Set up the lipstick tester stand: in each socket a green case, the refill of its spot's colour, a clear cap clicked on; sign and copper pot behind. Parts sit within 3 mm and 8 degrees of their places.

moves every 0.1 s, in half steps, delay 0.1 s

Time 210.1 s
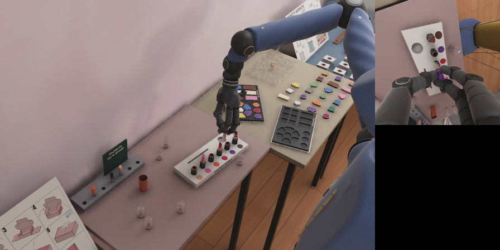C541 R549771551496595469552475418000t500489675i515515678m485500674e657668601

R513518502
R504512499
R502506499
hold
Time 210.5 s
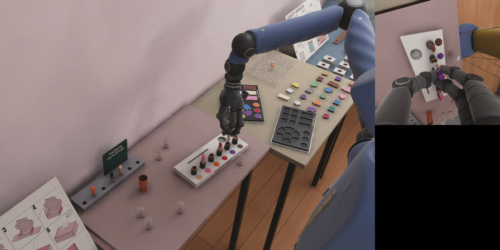C541 R550774551498595468553474419000t500489675i515515678m485500674e657669601

hold
hold
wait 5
R500500494498500501500
R500506494497500500500
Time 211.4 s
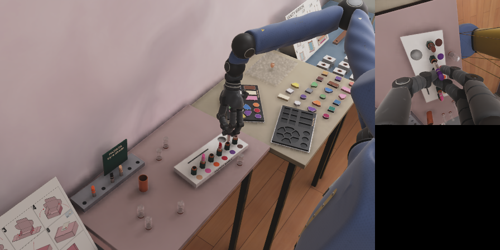C541 R550775551498595468553474419000t500489675i515515678m485500674e657669601

R500508497t500519491i500475488
R500510497
R500508497
R500506497
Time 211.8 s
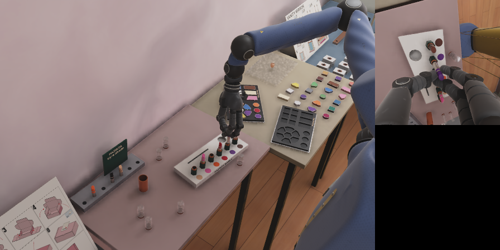C541 R551777551498594467553473420000t500489675i515515678m485500674e657671602

R500502497
R500502497
R500502497
R500504497
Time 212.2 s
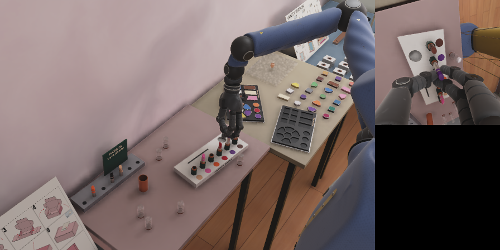C541 R550778551498594467553473420000t500489675i515515678m485500674e657671602

R500504497
R500506497
R502506496
R502508496
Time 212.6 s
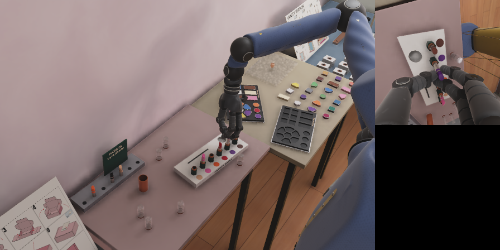C541 R550779551498594467553473420000t500489675i515515678m485500674e656672602

R500510497
R500510497
R500510497
R503510497
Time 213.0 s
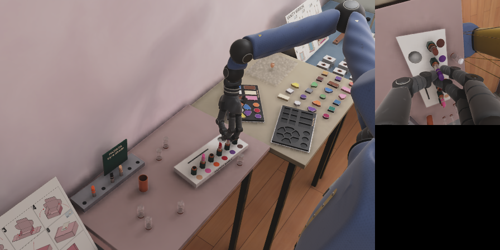C541 R550782551498594467553473420000t500489675i515515678m485500674e656673602

R503510497
R500510497e497502500
R500510497
R500510497t500518491i500474487
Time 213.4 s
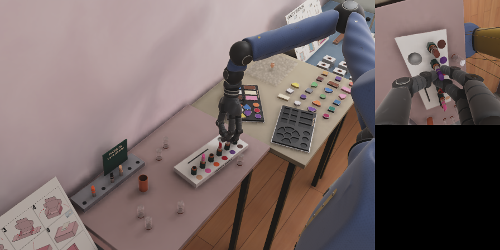C541 R550784551498594467553473420000t500489675i515515678m485500674e656673602

R502510496
R500506497
R500506497
R502508496
R500498497
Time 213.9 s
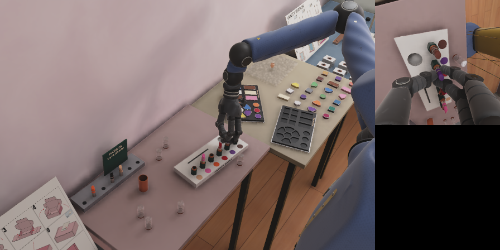C541 R550785551498594467553473420000t500489675i515515677m485500674e655673602

hold
R500498497
hold
hold
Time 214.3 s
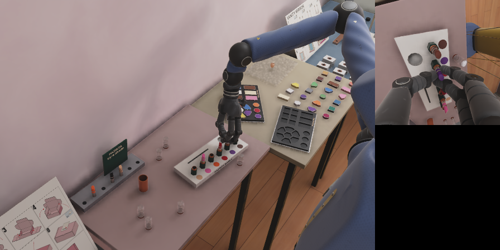C541 R550785551498594467553473420000t500489675i515515677m485500674e655673602

hold
R502498496t500513494i500480491m500493497
Rt500505498i500493497m500498499
Rt500499500i500501500m500501500
Rt500498500i500502500m500502500
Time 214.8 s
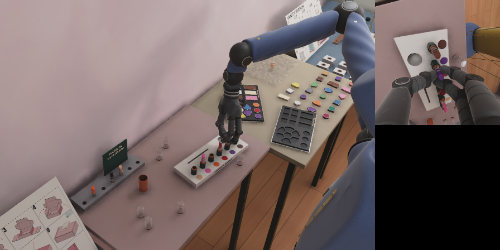C541 R550785551498594467553473420000t500488675i515516678m485500674e655673602

Rt500497500i500503500m500503500
Rt500496500i500503500m500504500
Rt500491501i500507500m500514502
Rt500492501m500515503
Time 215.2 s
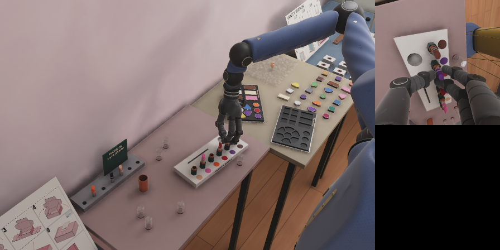C541 R550785551498594467553473420004t500485675i515519678m485504674e655674602

Ri500502500m500514503
Ri500499500m500508502
R500494497i500498500
R500478497m500502501
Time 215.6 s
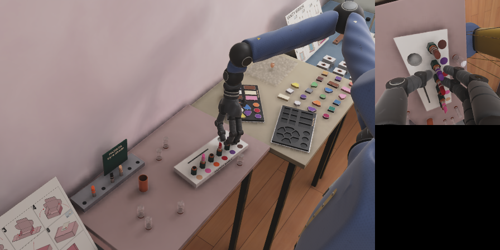C541 R550785551498594467553473420021t500478676i515522678m485519677e655674602

R496460495
R480444488500504500500
R458442481500510500500m500501500
R427462470502520499500e446476496
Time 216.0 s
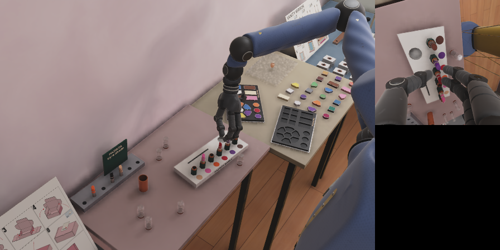C541 R548776550497594467552473419021t500478676i515521678m485520678e655671602

R407482461503526500500e424484494
R397494456501530502500e418494493
R396496458501532502500
R396496458503536503500
